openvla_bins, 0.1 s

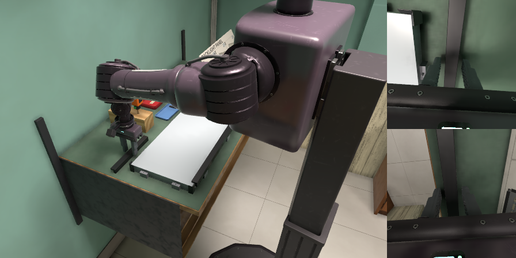R 355 -210 1509, 1 80 59, -90 -25 36, 35. L -249 82 1120, 1 81 59, -90 -25 36, 35. Base. Camera 755, -1 -81 -59

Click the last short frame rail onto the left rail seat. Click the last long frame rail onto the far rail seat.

128 128 128 128 128 128 0 128 128 128 128 128 128 1 128 128 128
